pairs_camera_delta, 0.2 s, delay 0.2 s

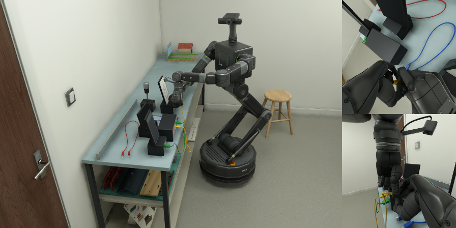R 45 -59 2120, 19 88 -43, -78 -12 -61, 3, tips 18 33 107, 18 57 108, 7 45 63, -10 44 56, -22 42 50. L 58 -61 2123, 32 60 73, 38 -79 49, 0, tips 18 -36 105, 20 -57 108, 6 -44 67, -10 -41 60, -21 -40 55. Base. Camera 1078, -5 -88 -47

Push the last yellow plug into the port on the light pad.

R: position x=+1 y=+1 z=-1 rotation rx=+0.1 ry=+0.0 rz=-0.1 grip=+10 thumb thumb_x=+0 thumb_y=-7 thumb_z=+1 index index_x=-1 index_y=+9 index_z=-1 middle middle_x=+0 middle_y=-1 middle_z=+6 ring ring_x=+0 ring_y=-2 ring_z=+3 little little_x=+0 little_y=-1 little_z=+3 | L: position x=+0 y=-1 z=+1 rotation rx=+0.0 ry=+0.1 rz=+0.2 thumb thumb_x=+2 thumb_y=-14 thumb_z=-8 index index_x=+1 index_y=+15 index_z=-10 middle middle_x=+0 middle_y=+0 middle_z=-1 ring ring_x=+0 ring_y=+0 ring_z=-1 little little_x=+0 little_y=-1 little_z=-1 | base forward=+0 left=+0 turn_left=+0.0
